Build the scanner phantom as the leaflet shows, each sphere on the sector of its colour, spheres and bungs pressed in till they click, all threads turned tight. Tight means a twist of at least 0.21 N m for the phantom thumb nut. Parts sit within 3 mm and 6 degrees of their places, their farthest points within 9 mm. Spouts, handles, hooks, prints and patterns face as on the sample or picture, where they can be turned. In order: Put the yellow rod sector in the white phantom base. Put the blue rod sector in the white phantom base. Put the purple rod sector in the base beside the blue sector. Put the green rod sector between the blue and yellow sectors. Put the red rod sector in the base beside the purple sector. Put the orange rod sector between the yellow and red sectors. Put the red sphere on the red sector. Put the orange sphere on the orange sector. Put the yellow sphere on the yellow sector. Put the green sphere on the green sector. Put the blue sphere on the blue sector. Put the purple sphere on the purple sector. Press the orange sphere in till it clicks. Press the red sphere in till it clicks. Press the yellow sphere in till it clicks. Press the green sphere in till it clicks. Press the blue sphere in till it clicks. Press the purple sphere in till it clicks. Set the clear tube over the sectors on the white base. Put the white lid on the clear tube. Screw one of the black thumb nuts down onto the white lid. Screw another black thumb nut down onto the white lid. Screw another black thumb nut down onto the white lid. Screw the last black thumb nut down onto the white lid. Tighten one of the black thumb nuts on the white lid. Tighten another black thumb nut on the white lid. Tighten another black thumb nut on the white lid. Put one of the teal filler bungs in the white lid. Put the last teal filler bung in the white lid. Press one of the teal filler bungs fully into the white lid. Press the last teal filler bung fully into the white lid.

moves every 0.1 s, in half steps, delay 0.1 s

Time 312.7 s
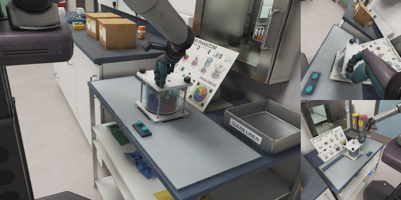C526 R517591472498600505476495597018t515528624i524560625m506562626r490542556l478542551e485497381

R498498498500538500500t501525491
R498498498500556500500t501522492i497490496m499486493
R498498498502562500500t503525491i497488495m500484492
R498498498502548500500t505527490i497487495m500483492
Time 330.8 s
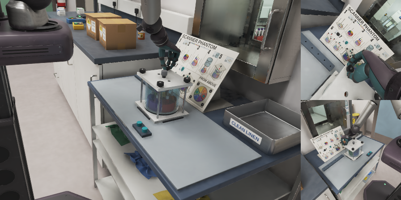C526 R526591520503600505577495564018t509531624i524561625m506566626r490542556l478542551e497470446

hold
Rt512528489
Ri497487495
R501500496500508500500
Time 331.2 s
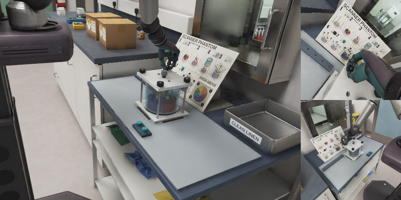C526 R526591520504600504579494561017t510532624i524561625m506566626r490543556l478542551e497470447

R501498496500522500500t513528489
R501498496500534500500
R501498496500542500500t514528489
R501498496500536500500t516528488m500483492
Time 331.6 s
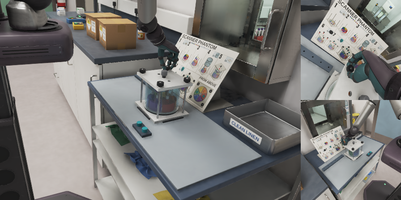C526 R526591520504600504588495548016t508532623i525560625m506566626r490543556l478542551e496469451

hold
hold
Rt518528488m499482492
hold
hold
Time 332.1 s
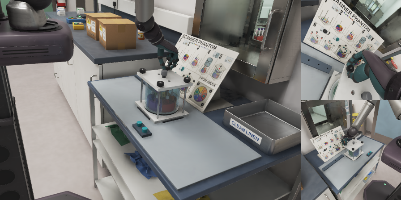C526 R526591520504600503592495540017t509532623i525560625m507566626r490543556l478542551e496469453

R501498496500516500500t519528488i496487495e502506508
R501498496500528500500
R501498496500536500500
R503500493500534500500
R503500493500526500500
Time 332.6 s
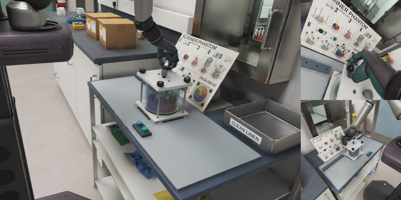C526 R526591521505600503596495527017t510532623i525560625m507567626r490543556l478542551e495470456

Rt519529488m498480491
hold
hold
Rt515522492i497490496m500485494
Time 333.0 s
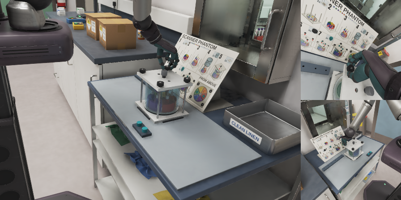C526 R526591521505600502598495520017t510532624i525560625m505567626r490543556l478542551e495470458

Rt505508498i499497499m501495498
Rt492497500i500502500m501501500
Rt490495500i500505500m500503500
Rt492493500i500506500m500505500
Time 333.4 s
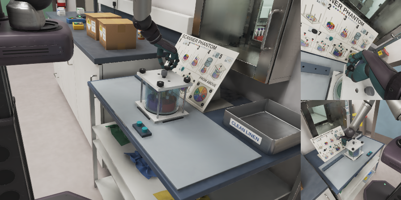C526 R526591521505600502598495519018t515531624i525560625m506568626r490543556l478542551e495470458

Rt497488500i500512501m500509500r500498504l500498504
Rt500489500i499511500m500505499r500499504l500499503
Rt503490500i499506500m500499499r500498507l501498506
R496500501t504493501i499500500l501500503
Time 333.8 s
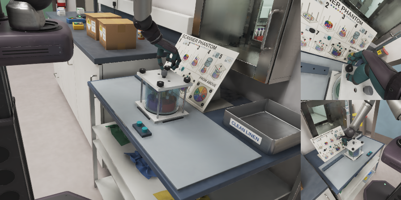C526 R526591520505600502598495518038t512521624i525574625m506575625r490541559l478540554e495470457

Rm501498500r500500503l500500503
Rt503497501r500500502l500500502
Rt503499500r500500502
Rt503500500
Rr500500501l501500501
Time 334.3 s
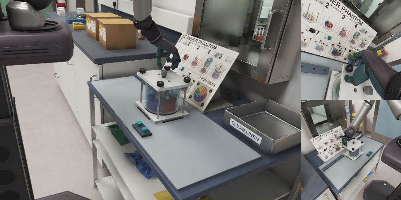C526 R526591520505600502598495518040t515518624i524572625m507573625r490540565l478540558e495470457

R498498500500498498500t502501501
R493484497500496498500t502502501
R484468493500490500500
R465460483500476500500t499503500
R444462469502460500500e480454445
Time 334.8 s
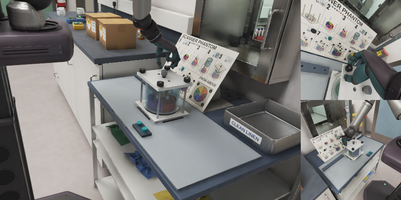C526 R525588519505600502598495522038t517520625i524572625m507573625r490540566l479540559e493466455

R423464456502444500500e479454425
R406464447500432500500e474452410
R400466447500426500500e472458402
R404474448500428500500e476472401
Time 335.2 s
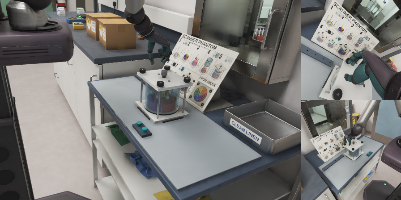C526 R511581512505600504584494554037t516521625i524572625m507573625r490540566l479540559e489457441

R427500459500434502500e498506410
R453524474500444502500e520536426
R477540487500458502500
R491536496500472500500
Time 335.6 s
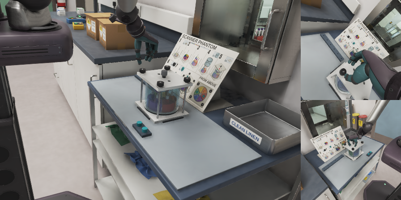C526 R499582505503600505557495582037t516521625i524572625m507573625r490540566l479540559e490461427

R497524497500486500500
R498510498
hold
hold
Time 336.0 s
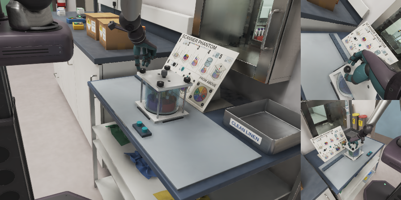C526 R498586505502600505549495587037t516521625i524572625m507573625r490540566l479540559e493465425

hold
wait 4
R500510500
R500520502
R500526502
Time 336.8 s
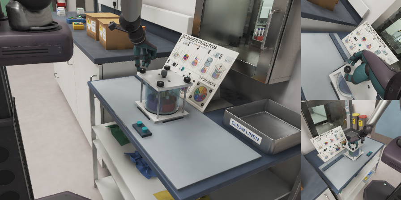C526 R499588505502600505550495587037t516521625i524572625m507573625r490540566l479540559e494466426

R500524502
hold
hold
hold
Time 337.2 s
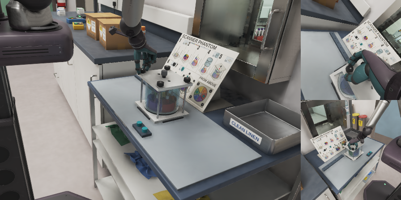C526 R499591506502600505550495587037t516521625i524572625m507573625r490540566l479540559e496470426

Rt499506499i500496500m500496500
hold
Rt500505500i500496500m500496500
Rt500503500i500496500m500496500
Rt500501500i500496500m500496500
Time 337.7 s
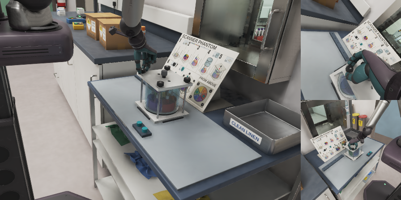C526 R499591506502600505550495587027t515526624i524568625m507568625r490540566l479540559e496470426

Rt500498500i500496500m500496500
Ri500496500m500496500
Ri500495500m499500500
R498500498t500502500i499500500m500499500
Rt501513497i499495498m500495498r500500499l500500499
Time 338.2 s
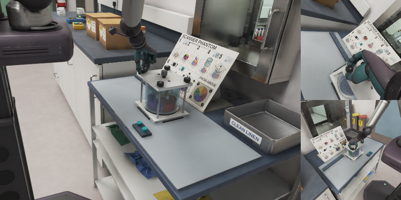C526 R499591506502600505550495587024t515525624i524563626m506565625r490540566l479540559e496470426

Rt502521494i498491497m500490496r500500497l500500497
Rt502517495i499492497m499492496
Rt501519494i499491497m499491496r500500497l501501498
R500498498500498500500r500500497l501501498
Rl501501498
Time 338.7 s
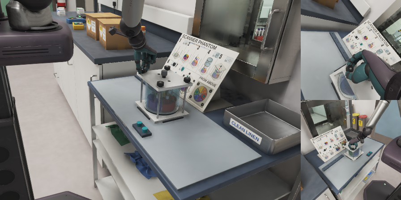C526 R499591506502600505550495587019t515529624i524562625m506563625r490540562l479540556e496470426

Ri498491497r500500497l500500498
hold
Rt501519494i498490497m500490496r500501497l500500498
R500498498500504500500t501518494i499491497m500491496l500501498
R498498500500522500500r500501498
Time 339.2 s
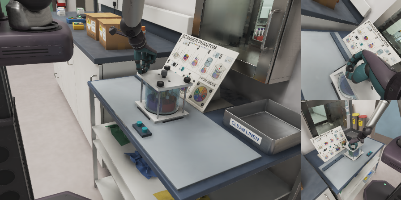C526 R499591506502600505549495587019t516529624i523562625m506563625r490541558l478541553e496470426

R498498500500544500500m500491497r500501499l500501499
R498498500500558500500e510506543
R498498498500560500500
R500498498500542498500t505520494m499489496r500501499
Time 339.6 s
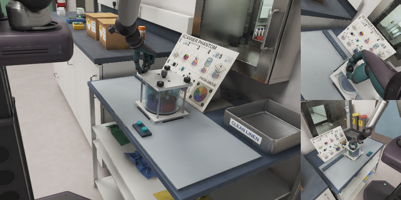C526 R499591506503600505570495571019t512529623i524560624m507564625r490542557l478542551e497470433

Rt507523492i498492497m498487494
Rt509525491i498491497m498485493
R501498496500502500500t511527491i498491497
hold
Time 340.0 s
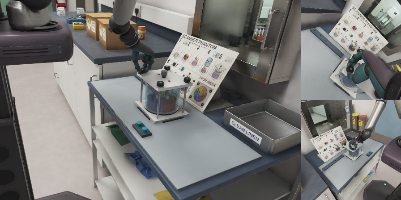C526 R499591506504600504579495561018t509529623i524559624m506564625r490543556l478542551e498471435

R501498496500504500500t512527490
R501498496500516500500
R501498496500530500500
R501498496500538500500
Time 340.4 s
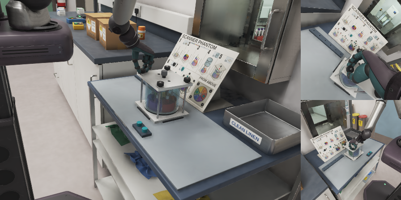C526 R499591506504600504582495557018t510530623i524560624m506565625r490543556l478542551e498471437

R499498496500540500500
R499498496500528500500t513526490i498490496m499483492
hold
hold
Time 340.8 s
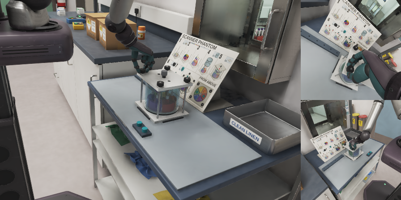C526 R499591506504600503591495540017t511530623i524559624m507565625r490543556l478542551e499472442

hold
R501498494500518500500
R501498496500532500500t514526490e505514523
R499498496500542500500
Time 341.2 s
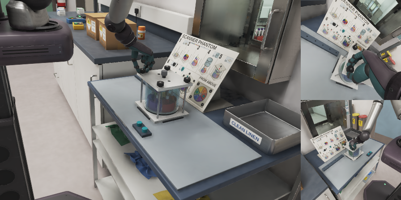C526 R499591506505600503594495535017t511530623i525559624m507565625r490543556l478542551e499473444

R499498496500540500500
R499498496500528500500t515527490
R499498496500516500500
hold
